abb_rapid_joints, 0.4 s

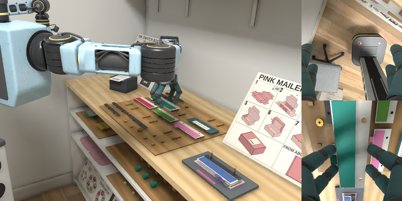R joints 96 82 -97 107 90 -88 54, 430 -400 134, 1 1 -100, 87 -49 0, 45, tips 19 -31 131, 19 30 131, -19 30 131, -19 -31 131. L joints 109 60 -93 116 -76 98 -33, 415 222 237, 0 0 -100, 0 -100 0, 112, tips 19 66 131, 19 -66 131, -19 -66 131, -19 66 131. Torso joints 672. Base. Camera -509 -827 538, 83 43 -36, 48 -88 4
T_ROB_R: MoveAbsJ [96.0,81.6,-97.3,106.7,90.5,-87.9,54.3], vmax, fine, tool0;
T_ROB_R: g_MoveTo 44.6;
T_ROB_R: Set_thumb [18.6,-30.5,130.9];
T_ROB_R: Set_index [18.6,30.3,130.9];
T_ROB_R: Set_middle [-18.6,30.3,131.1];
T_ROB_R: Set_ring [-18.6,-30.5,130.5];
T_ROB_L: MoveAbsJ [108.6,59.7,-93.0,115.5,-75.8,97.7,-33.4], vmax, fine, tool0;
T_ROB_L: g_MoveTo 111.7;
T_ROB_L: Set_thumb [18.6,66.1,131.0];
T_ROB_L: Set_index [18.6,-66.1,131.0];
T_ROB_L: Set_middle [-18.6,-66.1,131.0];
T_ROB_L: Set_ring [-18.6,66.1,131.0];
Set_torso [671.9];
Set_base [0.0,0.0,0.0];

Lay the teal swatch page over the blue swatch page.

T_ROB_R: MoveAbsJ [95.5,100.1,-95.1,106.3,89.2,-90.6,35.5], vmax, fine, tool0;
T_ROB_R: g_MoveTo 29.7;
T_ROB_R: Set_thumb [18.6,-28.0,130.0];
T_ROB_R: Set_index [18.6,26.2,130.1];
T_ROB_R: Set_middle [-18.6,25.5,130.6];
T_ROB_R: Set_ring [-18.6,-26.4,129.8];
T_ROB_L: MoveAbsJ [108.7,59.6,-93.0,115.4,-75.7,97.8,-33.5], vmax, fine, tool0;
Set_torso [670.7];
Set_base [-0.2,-0.1,0.0];
